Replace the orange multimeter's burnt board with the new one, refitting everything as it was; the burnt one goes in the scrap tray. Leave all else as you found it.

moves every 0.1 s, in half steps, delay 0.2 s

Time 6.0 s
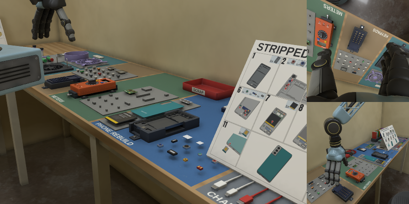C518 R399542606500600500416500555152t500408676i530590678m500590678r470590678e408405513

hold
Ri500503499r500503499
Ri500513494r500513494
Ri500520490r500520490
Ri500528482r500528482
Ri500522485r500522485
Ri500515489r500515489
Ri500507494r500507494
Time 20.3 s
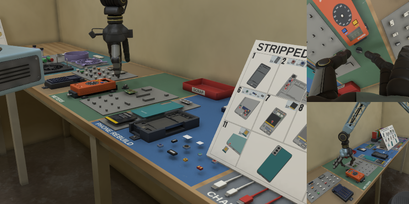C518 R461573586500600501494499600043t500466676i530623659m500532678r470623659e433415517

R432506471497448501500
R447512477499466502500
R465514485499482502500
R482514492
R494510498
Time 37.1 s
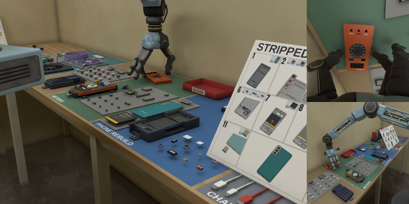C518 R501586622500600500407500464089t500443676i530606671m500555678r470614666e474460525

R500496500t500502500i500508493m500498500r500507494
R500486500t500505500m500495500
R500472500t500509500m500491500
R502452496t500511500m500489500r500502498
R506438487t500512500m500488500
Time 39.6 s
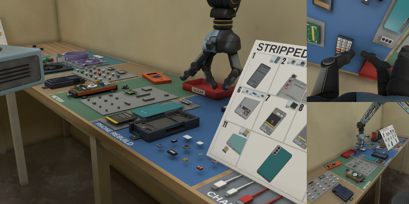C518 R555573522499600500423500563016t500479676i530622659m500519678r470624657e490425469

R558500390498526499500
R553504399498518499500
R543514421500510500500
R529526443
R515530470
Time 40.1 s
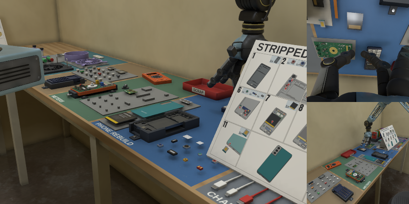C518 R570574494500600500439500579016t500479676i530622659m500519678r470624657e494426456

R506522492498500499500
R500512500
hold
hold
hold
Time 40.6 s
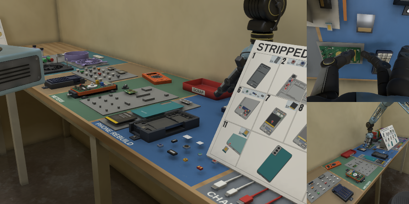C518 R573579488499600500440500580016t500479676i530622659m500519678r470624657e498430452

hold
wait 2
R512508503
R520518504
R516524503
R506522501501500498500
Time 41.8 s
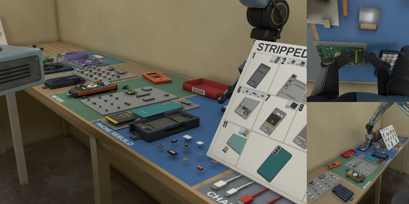C518 R576585489500600500440500580016t500479676i530622659m500519678r470624657e501434453

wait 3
Rt500498500
hold
Rt500498501
hold
hold
Rt500502501i500503498m500497500
Rt500504500m500495500
Rt500505500
Rt500505500m500495500
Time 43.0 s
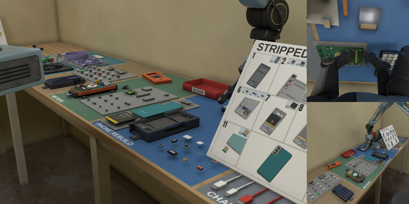C518 R576585489500600500440500580015t500480676i530623659m500518678r470624657e501434453

Rt500501500m500495500
Rt500499500m500498500
Rt500513494i500497503m500480490r500497503
Rt500526487i500493506m500462477r500493506
Rt500536479i500493506m500449463
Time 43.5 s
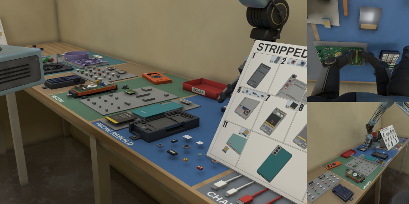C518 R576585489500600500440500580009t500482676i530625657m500514679r470624657e501434453

Ri500492506r500492506
R500500500i500492506r500492506
R500494500i500492506r500492506
R500488500i500492505r500492505
R500484500i500492505r500492505
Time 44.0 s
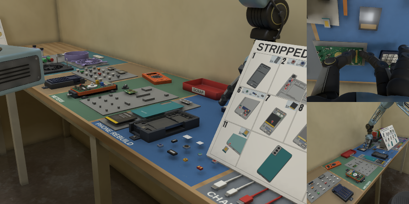C518 R576585489500600500440500580008t500482676i530615665m500514679r470615665e501434453

R500486500i500492505r500492505
Ri500492505r500492505
Ri500492504r500493504
hold
hold
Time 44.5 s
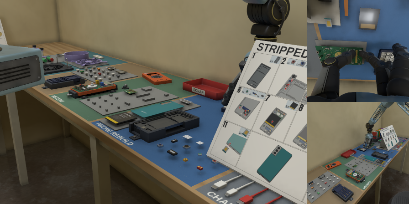C518 R576582489500600500440500580008t500482676i530603673m500514679r470603673e500433453

Ri500517490r500517489
Ri500521487r500520487
Ri500520486r500520486
Ri500516487r500515488
hold
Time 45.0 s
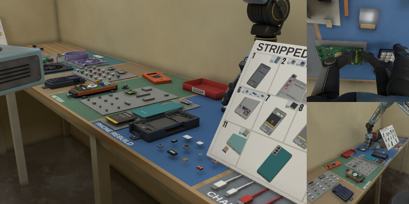C518 R576582489500600500440500580008t500482676i530611668m500514679r470611668e500433452

hold
hold
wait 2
R498486499
R497470503
R492452514
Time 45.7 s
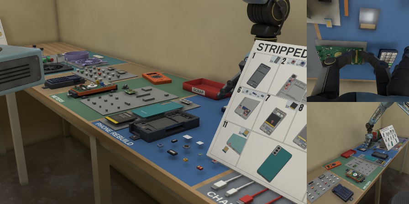C518 R576582489500600500440500580008t500482676i530626655m500514679r470626656e500433453

R482448531
R463462565500502500500
R446482594
R437496610500504500500
R436498612500504500500
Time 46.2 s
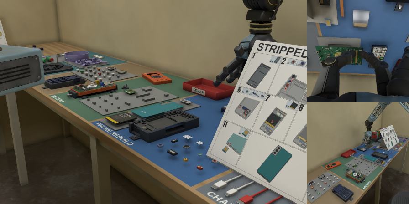C518 R572572495500600500441500580008t500482676i530626655m500514679r470626656e495426455

R435498609500506500500
R434500611500506500500
R435500611500508500500e468498573
R436500612500508500500e466502573
R436498612502506501500e468506569
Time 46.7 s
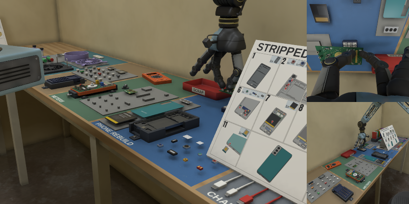C518 R555572524500600500444500583008t500482676i530626655m500514679r470626656e488424472

R435500609502506501500e470508565
R435498609502508501500e468508565
R435500611500508500500e468514565
R436500612500506500500e468516565
R435500611500506500500
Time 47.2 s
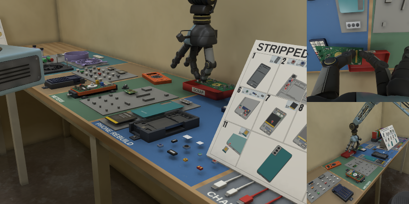C518 R538572552500600501450499587008t500482676i530626655m500514679r470626656e479425490

R435500611502506501500
R435500609502508501500
R437498610501508498500
R437500610501508498500
R435500611502506501500
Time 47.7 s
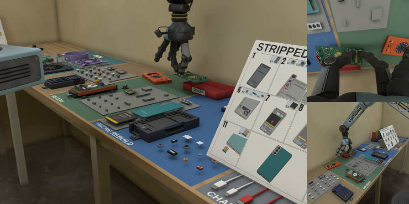C518 R521572581499600501456499590008t500482676i530626655m500514679r470626656e470430507

R435500609502506501500
R436498612500506500500
R435500611501506498500
R438502604
R444502594502502501500
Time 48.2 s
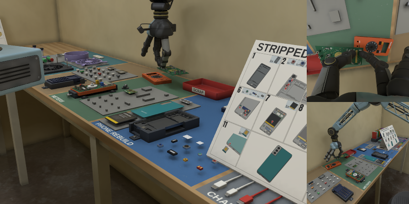C518 R505571610499600500462499592008t500482676i530626655m500514679r470626656e461440523

R456508577
R467520556
R483534530
R495544511
R502546501
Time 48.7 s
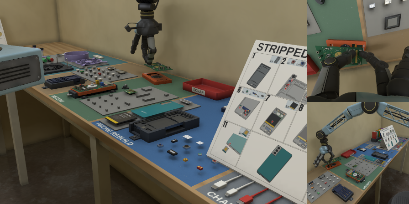C518 R491574633499600500464499593008t500482676i530626655m500514679r470626656e453455537

R501538498
R499526497
R501514498501500498500
R502506501
hold
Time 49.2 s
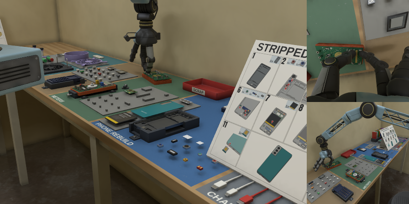C518 R491584634499600501464499593008t500482676i530626655m500514679r470626656e454460538

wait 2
R501500498t500519491m500471485
R501498498t500499500m500499500
Rm500501500
R500496500
R500486500t500498500m500502500
R497470497m500503500
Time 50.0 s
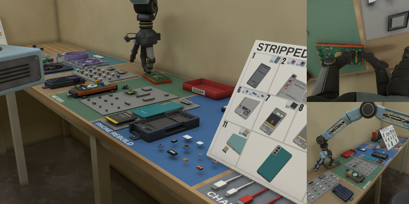C518 R491584634499600501464499593009t500482676i530626655m500514678r470626656e453460538

R484450482t500497500i500499501m500505500
R468442464t500498500m500504500r500499501
R445456441500494500500t500499500m500502500
R427480423497490501500i500499501
R415496409497486501500
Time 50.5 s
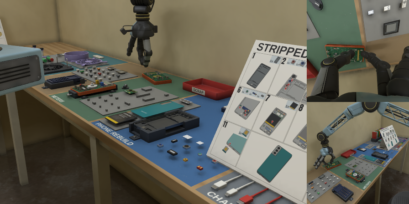C518 R486574629500600502463499593017t500479676i530626656m500519678r470626656e451450535

R412498405498486499500
R412498405498484499500
R412498407497484501500
R414500406497484501500
R415500404497486501500
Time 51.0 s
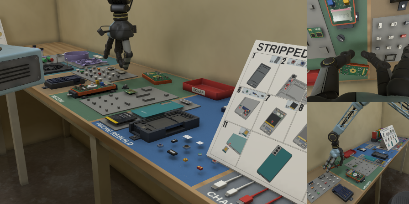C518 R464573605501600501452499588017t500479676i530625657m500519679r470625657e443427524

R417500410497486501500
R422502418497488501500
R437510434499492502500
R454518450
R473522471
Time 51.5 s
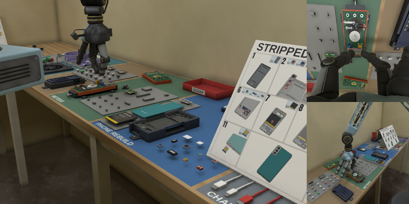C518 R443573582501600501442500581017t500479676i530625657m500519679r470625657e433412514

R488518488
R497510497
hold
hold
hold
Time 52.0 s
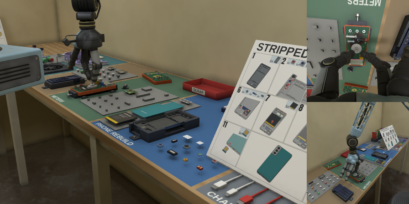C518 R438577577500600500441500581017t500479676i530625657m500519679r470625657e431411514

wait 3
R500510500t500497500m500502500
R500522500498498499500m500503500
R500524500
R500518500
R501510498
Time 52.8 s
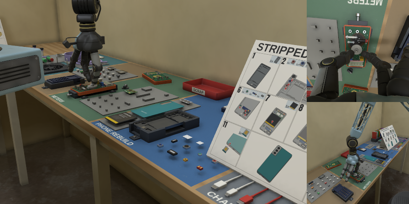C518 R438580577500600499440500580021t500477676i530625657m500521679r470625657e431412515

R501508498
R500506500
R500504500
hold
R500502500
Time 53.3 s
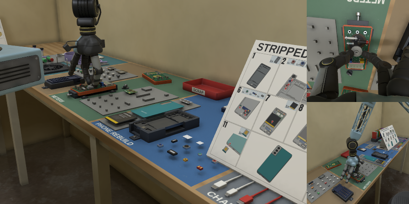C518 R438582577500600499440500580022t500476676i530625657m500522679r470625657e431414517

hold
Rt500499500
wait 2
Rt500503500m500495499
Rt500505500m500494499
Rm500494500
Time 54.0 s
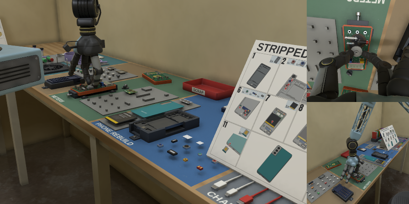C518 R438583577500600499440501580023t500476676i530625657m500522679r470625657e431415517

Rt500505500m500495500
Rt500499500m500495500
Rm500494500
Rt500506498i500499501m500492497r500499501
Rt500516494i500494505m500481491r500496503
Rt500525489i500493506m500470483r500492506
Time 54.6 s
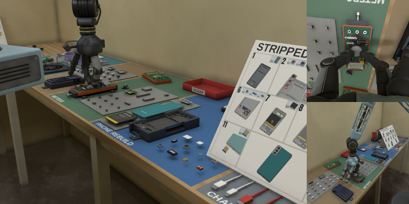C518 R438582577500600500440500580015t500477676i530625657m500515679r470625657e431414517

Rt500526488i500493506m500465480r500492506
R501500498i500492506r500492506
R501492498t500525489i500492506r500492506
R500484500i500492506r500492505
R500478500i500492505r500492505
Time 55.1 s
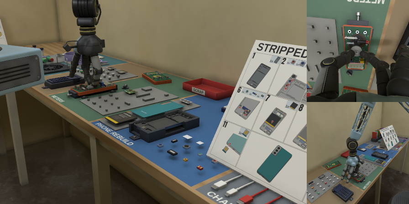C518 R439582577500600500440500580014t500479676i530615665m500516679r470615665e431414517

R500480500i500492505r500492505
R500482500i500493504r500492505
R500488500i500493504r500492505
R501494498i500494503r500492504
hold
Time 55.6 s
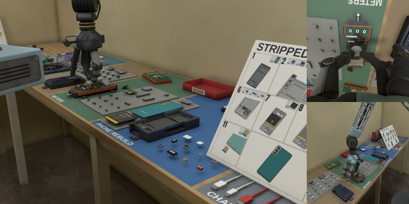C518 R438578577500600500440500580014t500479676i530604672m500516679r470603672e431412514

R500500500i500496502r500496502
Ri500496502r500497501
hold
R500498500
R496488494
R488480482
R466480453
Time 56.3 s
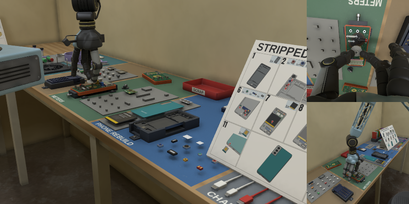C518 R439577577500600500440500580014t500479676i530596676m500516679r470594676e431411514

R445486426
R429492406
R427498403
R439508415
R453520436
